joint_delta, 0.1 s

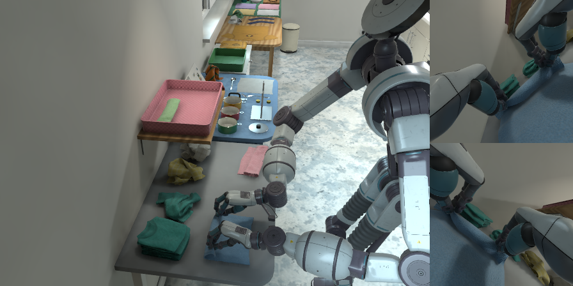R joints 56 13 -95 94 -37 -81 90, 617 183 796, 66 -2 -75, 75 17 64, 0, tips 20 48 154, 30 60 154, 6 61 155. L joints 0 40 -12 107 -35 -14 64, 616 347 792, 65 1 -76, -75 19 -64, 0, tips 21 -45 154, 30 -63 155, 6 -62 154. Torso joints 534. Base. Camera 456 1285 1892, 13 -82 -56, -99 -15 -1

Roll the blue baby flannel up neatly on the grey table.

R499500499500496499501500t502512496i499496498m500497498 L496495505501495504499500t501487496i500505498m500502498 B500500500
